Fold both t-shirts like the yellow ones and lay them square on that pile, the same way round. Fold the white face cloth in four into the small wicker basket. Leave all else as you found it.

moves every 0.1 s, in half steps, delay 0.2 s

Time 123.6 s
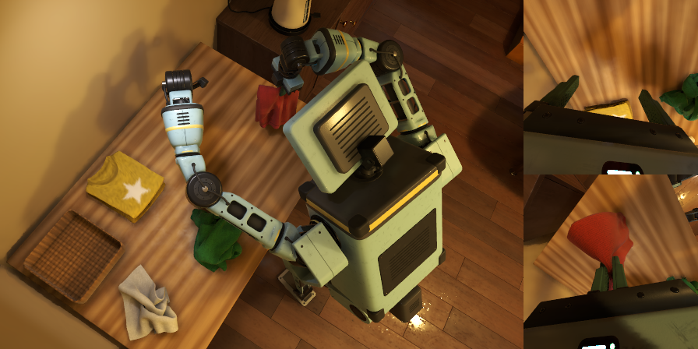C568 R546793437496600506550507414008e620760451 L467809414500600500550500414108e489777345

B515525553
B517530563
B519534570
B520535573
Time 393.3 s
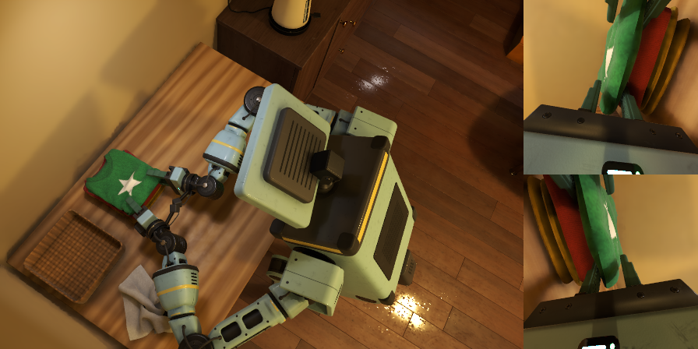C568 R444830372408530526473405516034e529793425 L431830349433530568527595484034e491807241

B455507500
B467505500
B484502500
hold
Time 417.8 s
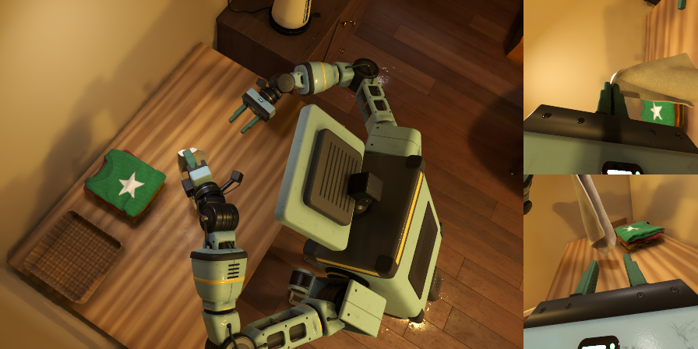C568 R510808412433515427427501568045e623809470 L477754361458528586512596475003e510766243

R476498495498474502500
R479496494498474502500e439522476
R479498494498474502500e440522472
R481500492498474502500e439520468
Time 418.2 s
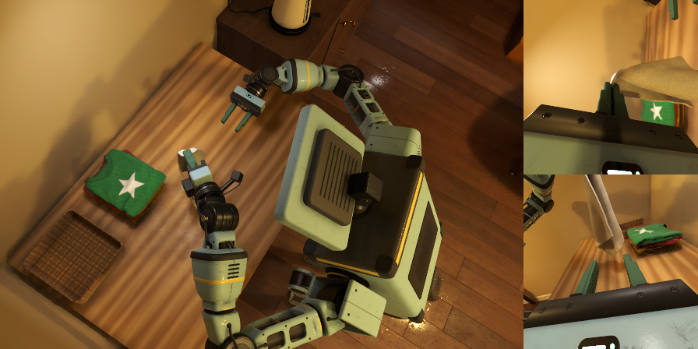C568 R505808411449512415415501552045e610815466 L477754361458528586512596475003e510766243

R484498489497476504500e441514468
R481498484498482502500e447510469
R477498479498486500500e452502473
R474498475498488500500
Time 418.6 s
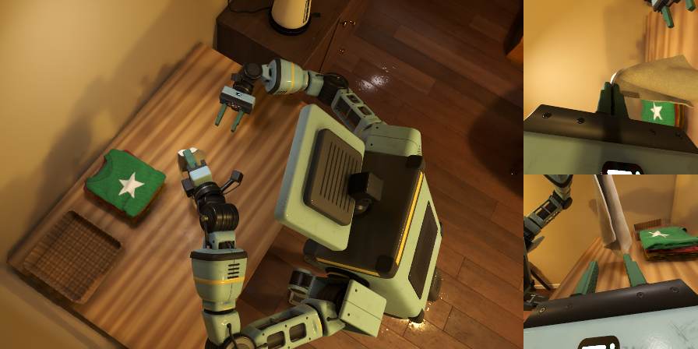C568 R501808410465510407406501535045e597819460 L477754361458528586512596475003e510766243

R473498468498488502500
R472498466500488502500
R472498466500488502500
R477498471500488502500
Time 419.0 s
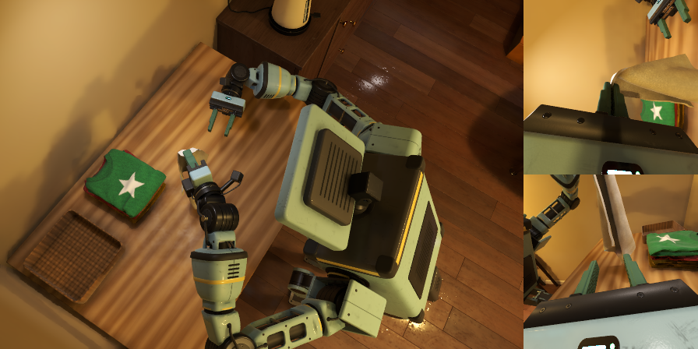C568 R495807404474508404403501526045e586819454 L477754361458528586512596475003e510766243

R484498477498490500500
R489498482500494500500
R493500484500498500504
R498500487
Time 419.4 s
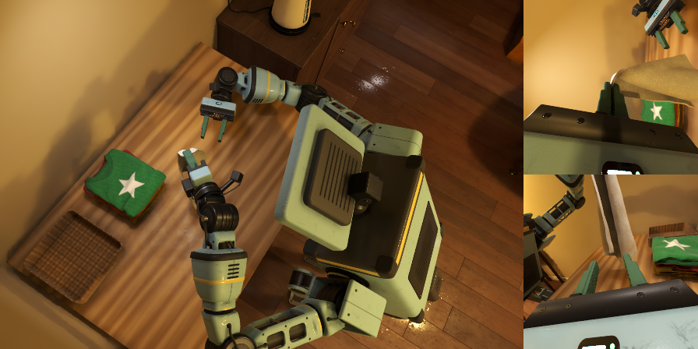C568 R491807398482507402402500518045e577817447 L477754361458528586512596475003e510766243

R502500490
R501500496500500500497
R500500498
hold
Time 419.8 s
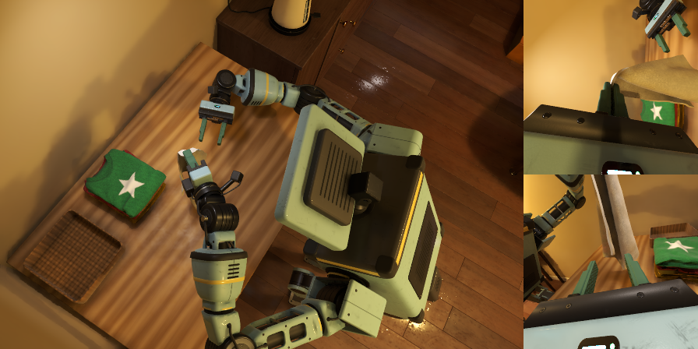C568 R490807396483507402402500517049e575817446 L477754361458528586512596475003e510766243

hold
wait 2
R499500496
R498500489500500500497
R497500483500500500507
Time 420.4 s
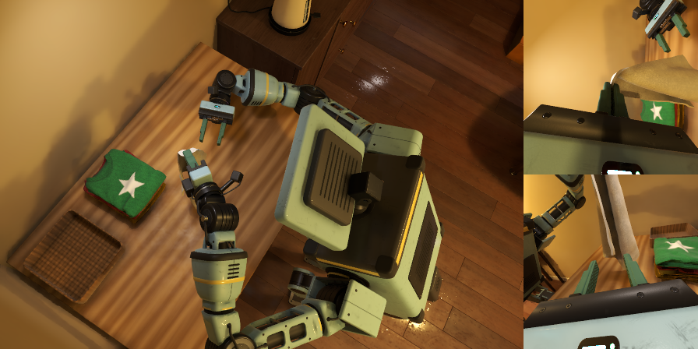C568 R490807395483507402402500517046e575818446 L477754361458528586512596475003e510766243

R498502479500500500508
R498502477
R497502475
R497502475
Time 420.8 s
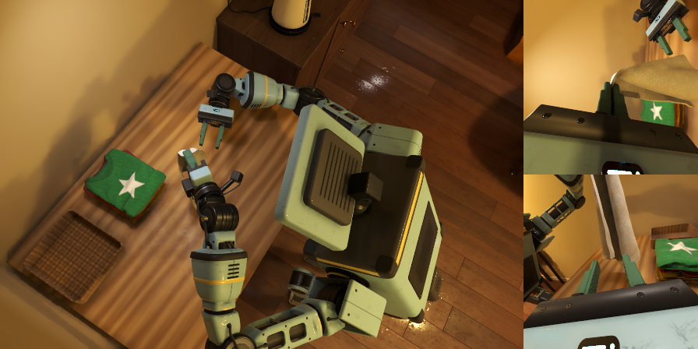C568 R490807392483507402401500517041e575818445 L477754361458528586512596475003e510766243

R499502475500500500496
R498500477
R498500477
R497500481
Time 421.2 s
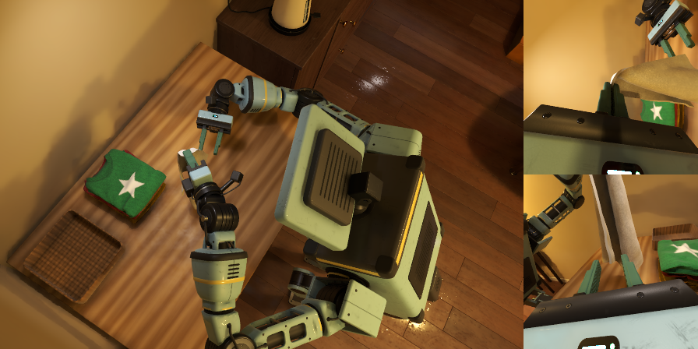C568 R489807386483507402402500517037e574819444 L477754361458528586512596475003e510766243

R496500487
R499500494
R500500498500500500503
hold
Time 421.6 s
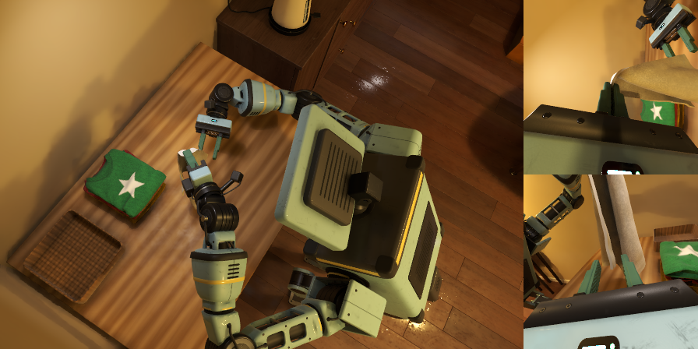C568 R488807383483507402402500517037e573820442 L477754361458528586512596475003e510766243

R500500500500500500491
R500500500
hold
hold
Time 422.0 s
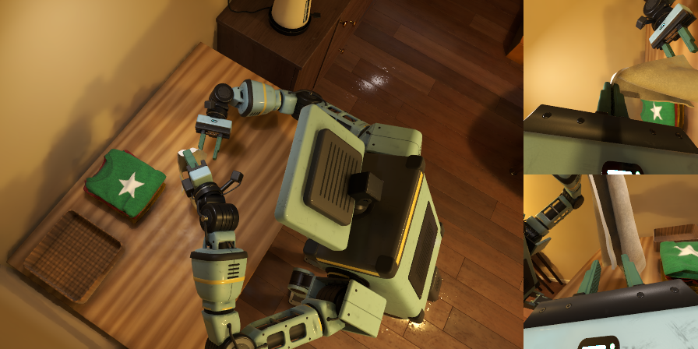C568 R488807383483507402402500517031e573820442 L477754361458528586512596475003e510766243

R500500500500500500493
hold
R500500500500500500493
hold
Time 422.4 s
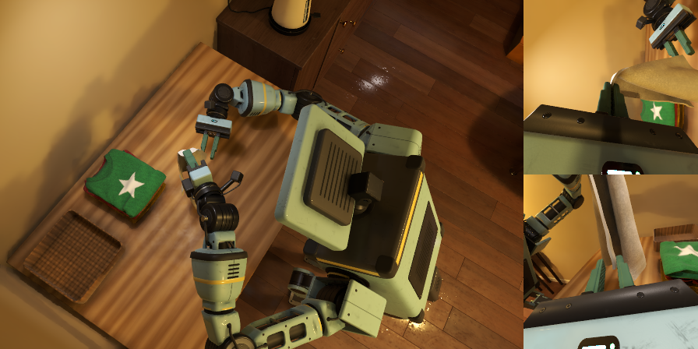C568 R488807383483507402402500517021e573820442 L477754361458528586512596475003e510766243

R500500500500500500495
hold
R500500500500500500495
hold
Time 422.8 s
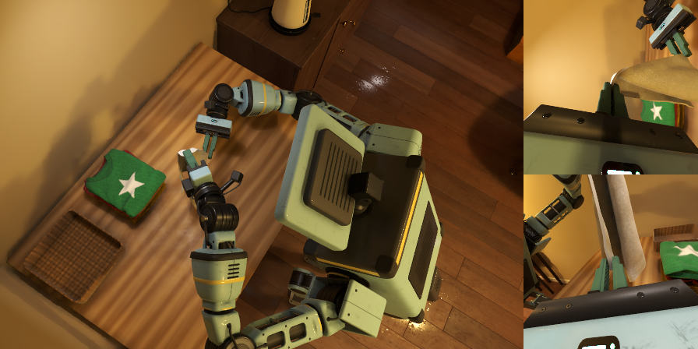C568 R488807383483507402402500517008e573820442 L477754361458528586512596475003e510766243

hold
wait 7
R503498505504502501500 L502502500500500498500
R508494510507504503500 L502502500499498496500
R511492514509506504500 L504504501499498496500
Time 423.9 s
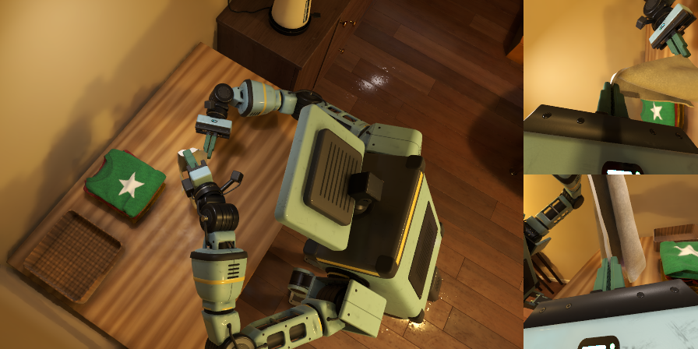C568 R488807383483507402402500517003e573820442 L477754361458528586512596475003e510766243

R511492516510506502500 L504504501499498496500
R513492519512506502500 L504506501497498493500
R515490519514508503500e523478531 L504504501497498493500
R514490521516508503500 L504504501497498493500
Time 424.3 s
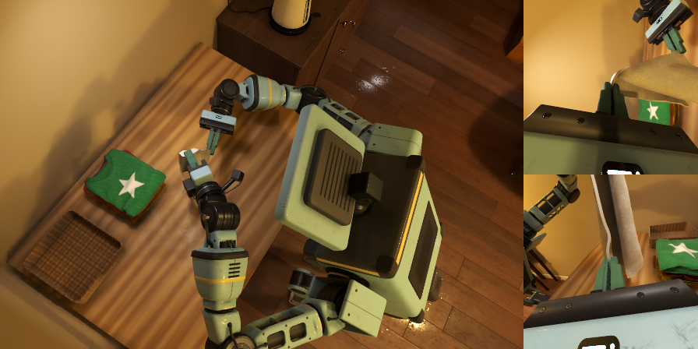C568 R491805386478514403402497521003e576819446 L478755361458530585516595474003e510765243

R516486521515508505500 L506508501498496491500
R518486522517510505500 L506510501498496491500
R519486526519510506500 L506510501496496491500
R519484526519510506500 L508510502496496491500
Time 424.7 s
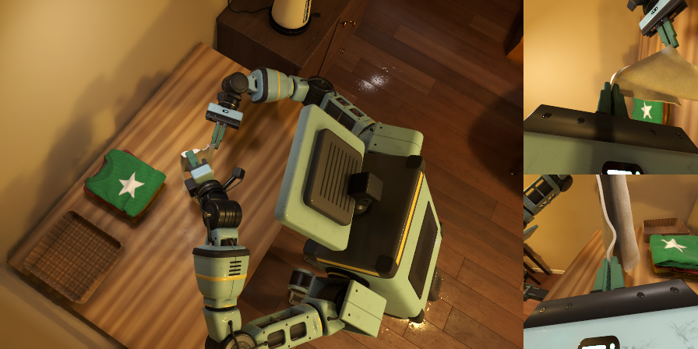C568 R494803390472524407404491527003e581814452 L479757362458535584522594472003e510764244

R519484526520510504500 L507512503496496489500
R519484526520512504500 L507514503496496489500
R519484526521512506500 L507514503496496489500
R521482528521512506500e534462525 L509516504496496489500
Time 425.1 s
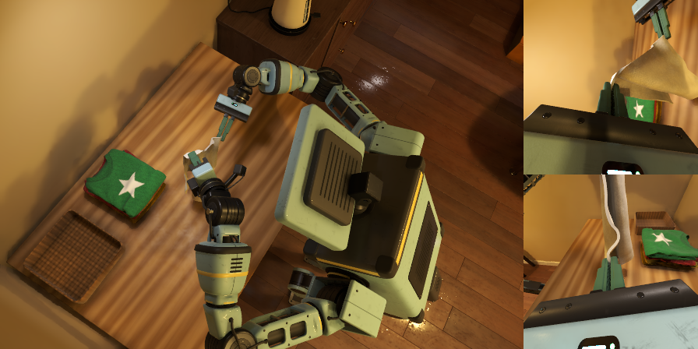C568 R499799396464537414407484533003e588809458 L480759362458540581529591470003e510763246

R521482528524512505500 L509516504494496489500
R521482526524512505500 L511518506494496487500
R521484526523512506500 L511520506494496487500
R521486526523514506500 L509522508496496489500
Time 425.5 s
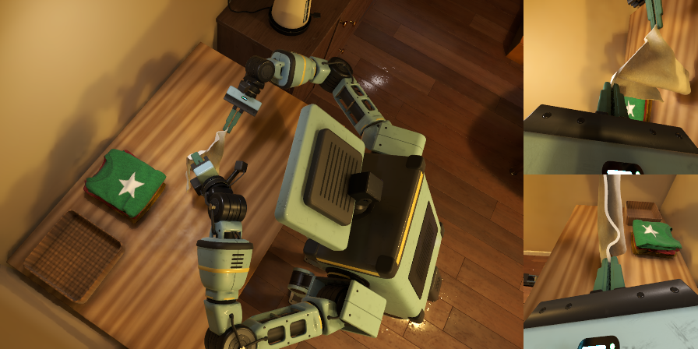C568 R503796401454549426411474538003e595801463 L483763363459547579537587468003e510762248

R521484526523514506500 L509522508496496489500
R519484526523512506500 L511522508496496489500
R520486524522512504500 L513522507494496489500
R520486522522512504500 L513524509494496489500
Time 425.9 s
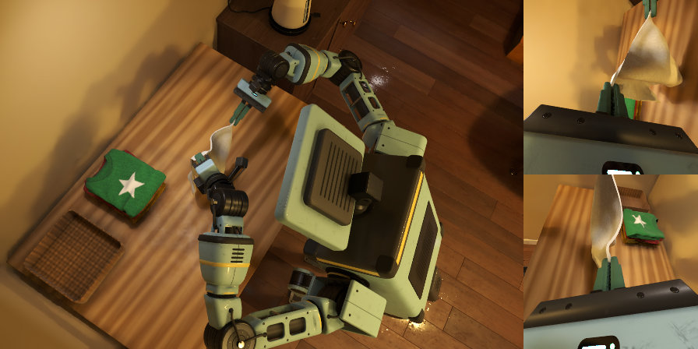C568 R508792407445558440416464541003e602795466 L485767364461553576546582466003e509762250

R520486524521512506500 L511524508496496487500
R518488522521512506500 L511524508496496489500
R517488519522512504500 L511524508496498489500
R517488519520510504500 L510524510496498489500e500494512
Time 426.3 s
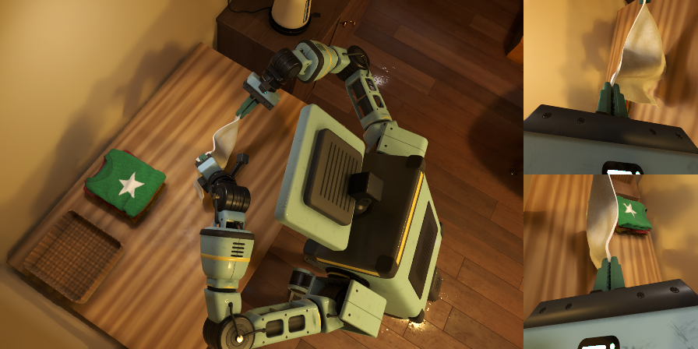C568 R512790412438564455422454542003e607791468 L487773366464559573554577465003e508762253

R515490519518510503500 L509522508496496491500e500494510
R513490517517510505500 L511520508496496491500e498498512
R513490515517510505500 L510520510498498491500
R512492512516508503500 L509520508497498493500
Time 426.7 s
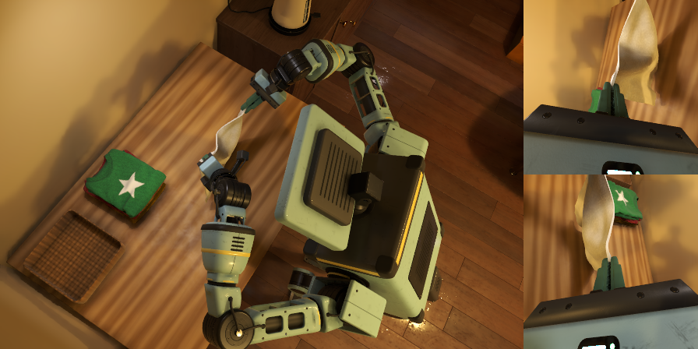C568 R516787416433568470427446541003e610787469 L489777368467563570560572464003e508761256

R510494512514508503500 L509520508497498493500
R510492512514506503500 L507516507497498493500
R510492510512506502500 L507514507497498493500
R507494507509506504500 L507514505497498495500
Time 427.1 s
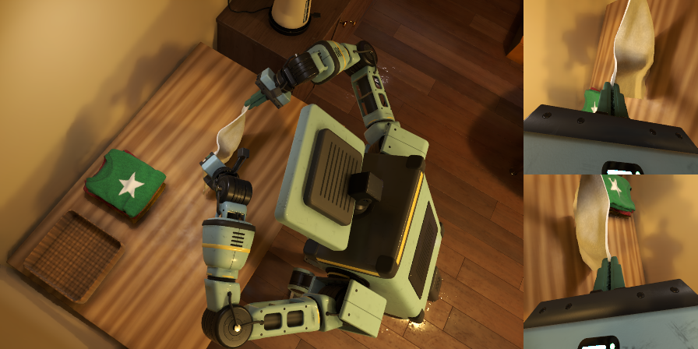C568 R518785419430569482431439539003e612785469 L491782370469567568564567463003e507762258

R505496507507504503500 L505512505499498496500
R503498505506502501500
L500502500
hold
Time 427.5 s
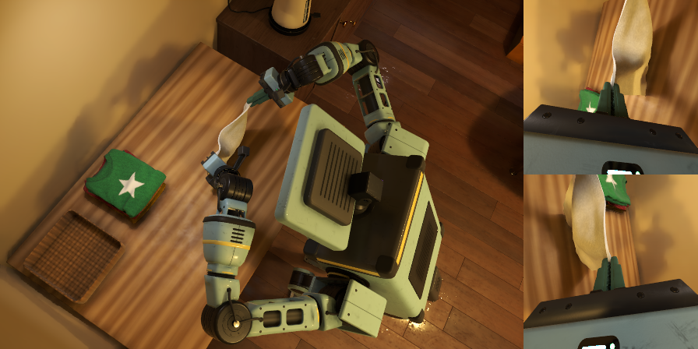C568 R520784420428569489433436537003e613783469 L493784371470569567567565463003e507762260

hold
hold
hold
hold
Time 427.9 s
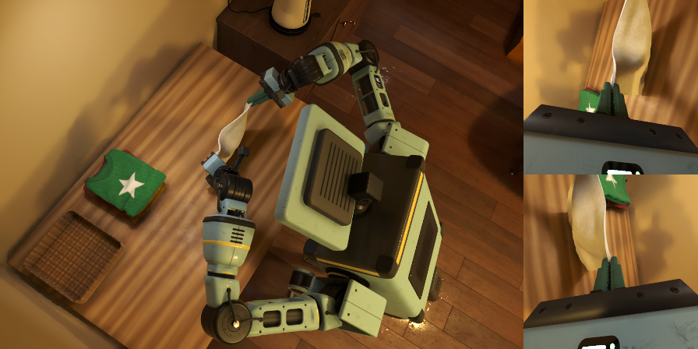C568 R520784420428569490433435537003e612783469 L493784371471569567567565463003e507762260

hold
hold
hold
hold
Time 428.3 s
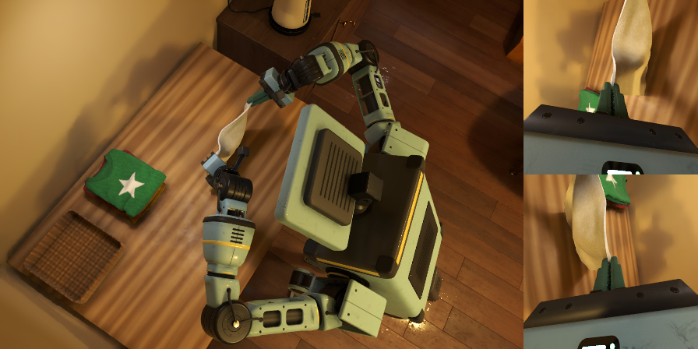C568 R520784420428569490433435537003e612783469 L493784371471569567567565463003e507762260

hold
hold
hold
R497498504 L498500502
R497498507498500500500 L493498503498500498500
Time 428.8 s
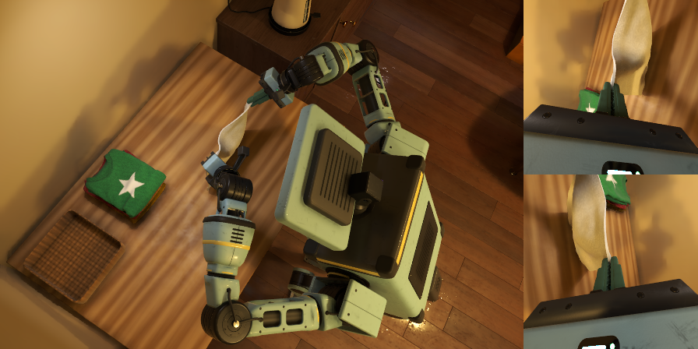C568 R520784420428569490433436537003e612783469 L493784371470569567567565463003e507762260

R494498511498500498500e504496501 L489498504
R491500513498500498500e500492498 L489500506499500496500
R488500512498500498500 L486502508499500496500
R487502514499500496500 L484502509497500495500
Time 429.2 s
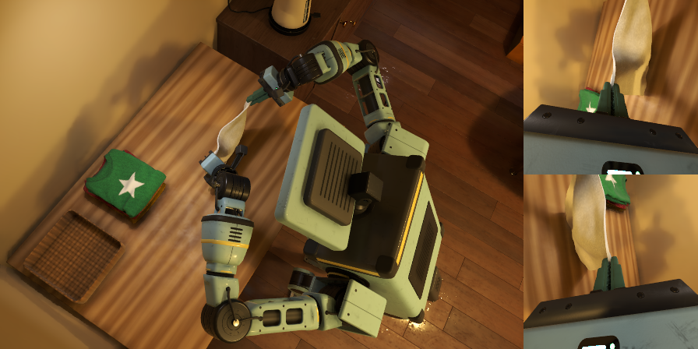C568 R519784422429569489432436537003e613783469 L491784372471569566567564463003e507763261

R484506517497500495500 L482504511497500495500e499496516
R482508521497502495500 L479508512497500493500
R481510523497500493500 L479510516497500493500
R480510521497500493500 L477512516495498493500
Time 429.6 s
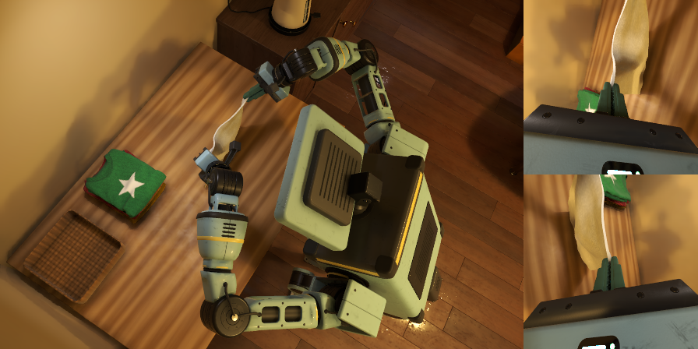C568 R516785425431571488430439538003e611783468 L488785373474571565569561461003e506763264

R478512520497500493500 L477512516495498493500
R480512521497500493500 L478512518497500493500
R480514521497500493500 L478514518497500493500
R480516519497502495500 L478516518497500495500
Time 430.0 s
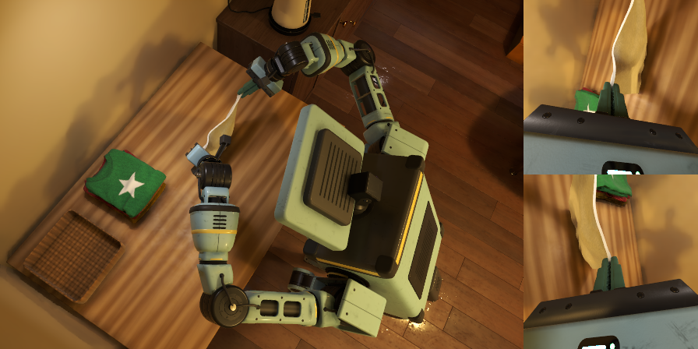C568 R512787430435574486428444540003e609783468 L483787377477575563573556460003e505764269

R480518519497502495500 L478518518497500495500
R480518521497500495500 L480518519497500495500
R478522520497500495500 L480522519499500496500
R478524518497500495500 L478524518499500496500
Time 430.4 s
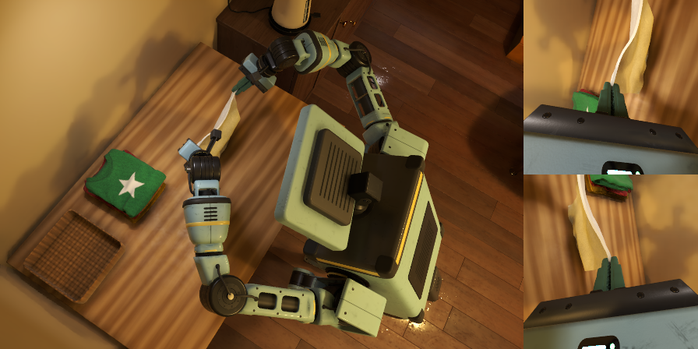C568 R508790434438577485426448542003e606785467 L478790381480577561575552459003e504767276

R478526518499500496500 L478526520497500493500e500508531
R480524519499500496500 L480524519
R487516514 L488516512498500498500
hold
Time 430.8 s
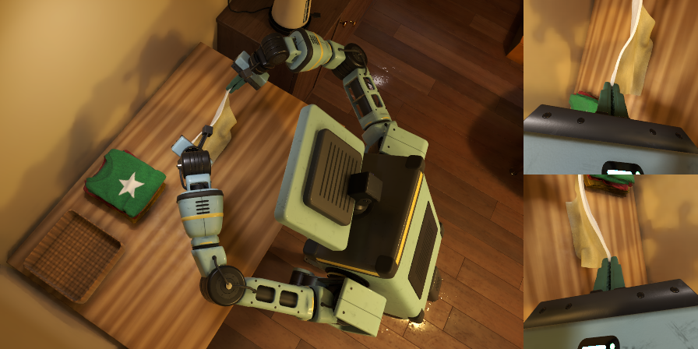C568 R503795438440579483424451542003e603786466 L473795385484579560577548457003e504770282

hold
hold
hold
hold
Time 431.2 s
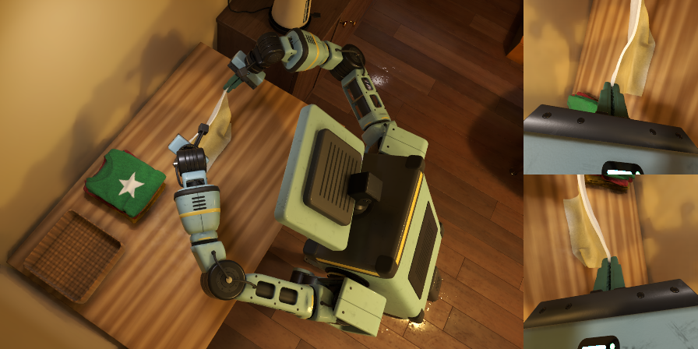C568 R501797440441579483423452543003e602787466 L472797387484579559577547457003e504771284

R500500500498500498500
hold
R500500500500500500500
hold
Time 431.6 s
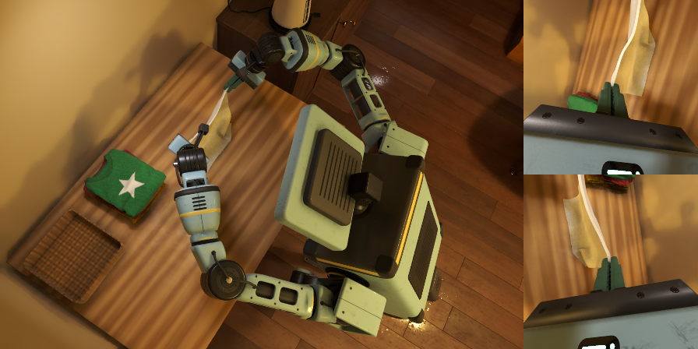C568 R501797440442579482423453543003e601787466 L472797387484579559577547457003e504770284

hold
hold
hold
hold
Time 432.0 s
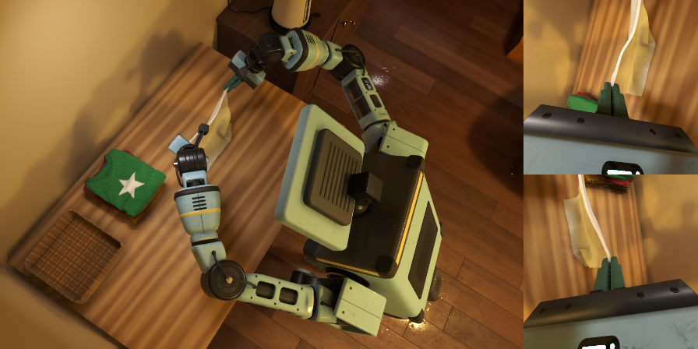C568 R501797440442579482423453543003e601787466 L472797387484579559577547457003e504770284

hold
hold
R497500504 L497500504
R493500507 L493500507
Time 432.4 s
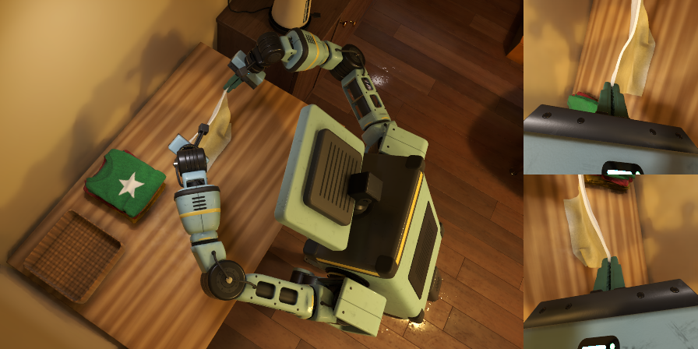C568 R501797440442579482423453543003e601787466 L472797387484579559577547457003e504770284

R488500508 L490502510
R486502511 L486502511
R483504515 L483504515
R481506517 L480506519
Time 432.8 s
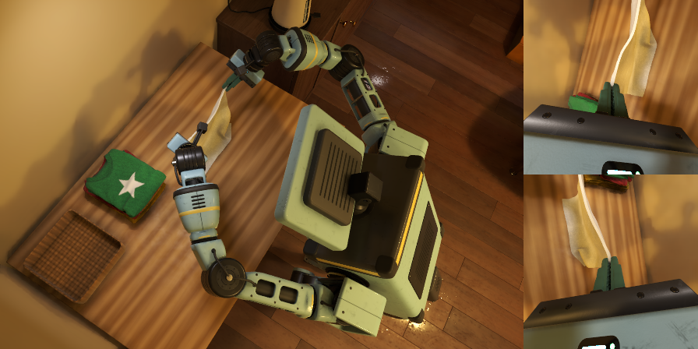C568 R500797441442579482423453543003e600787466 L471797388484579559577547457003e504771286

R478506520502500502500 L475510522
R475508524 L473510523502500502500
R473512525502502502500e485500493 L473512525
R471516525502502502500e487498493 L470514527502500502500
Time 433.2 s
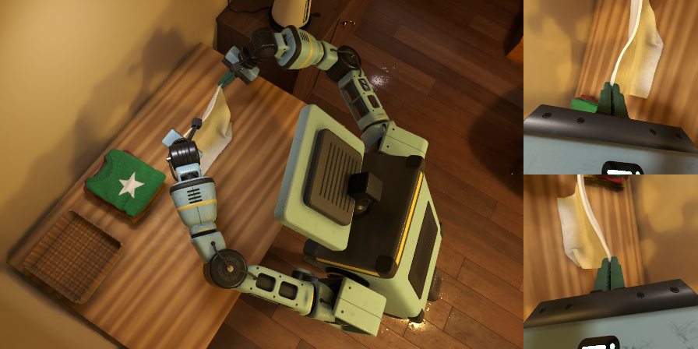C568 R496798445441579483423452543003e598788464 L466799392484579559577547457003e505773292

R473518525 L471518525502500502500
R475518524502500502500 L473520523501500504500
R476520520501502504500 L475520522
R478526518501502504500 L478526518502500502500
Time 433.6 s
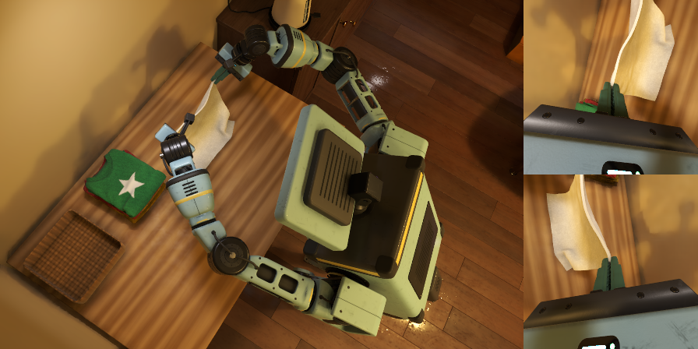C568 R490802451440579484424451543003e594788463 L460802398483578560576549457003e507776301

R480532519 L478532518502500502500
R481536517502500502500 L478538518501502504500
R481540515503500505500 L480540519501502504500
R483540515503502505500 L483540515504500503500
